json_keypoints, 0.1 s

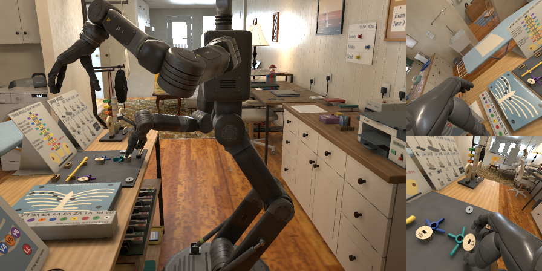R 384 -132 810, 42 0 -91, 0 -100 0, 54, tips 15 12 124, 24 82 125, 7 81 125, -10 40 66, -22 39 60. L 419 349 1171, -1 3 -100, -100 0 1, 96, tips 15 12 123, 21 -106 124, 4 -106 125, -13 -107 122, -28 -104 102. Base. Camera 84 1336 1297, -3 -96 -27, -100 3 -2
{"right": {"points": [334.1, -131.9, 918.6, 384.0, -94.7, 809.5, 384.2, -168.9, 809.6], "thumb": [15.1, 12.2, 124.2], "index": [23.7, 81.5, 125.2], "middle": [6.5, 81.4, 125.3], "ring": [-9.8, 40.1, 66.1], "little": [-21.6, 38.8, 59.8]}, "left": {"points": [420.2, 345.2, 1290.8, 360.6, 349.1, 1171.6, 476.6, 349.4, 1170.1], "thumb": [15.1, 12.0, 123.1], "index": [21.1, -105.7, 124.2], "middle": [4.0, -106.2, 125.3], "ring": [-12.5, -106.9, 121.6], "little": [-28.1, -104.4, 102.2]}, "base": [0.0, 0.0, 0.000]}

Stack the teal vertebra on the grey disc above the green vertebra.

{"right": {"points": [339.6, -132.5, 902.3, 389.7, -98.1, 793.4, 390.0, -166.4, 793.4], "thumb": [15.1, 16.2, 124.2], "index": [23.7, 77.5, 125.2], "middle": [6.5, 77.4, 125.3], "ring": [-9.9, 40.6, 66.3], "little": [-21.5, 38.9, 59.8]}, "left": {"points": [420.4, 345.2, 1290.7, 360.9, 349.3, 1171.5, 476.8, 349.5, 1170.0]}}
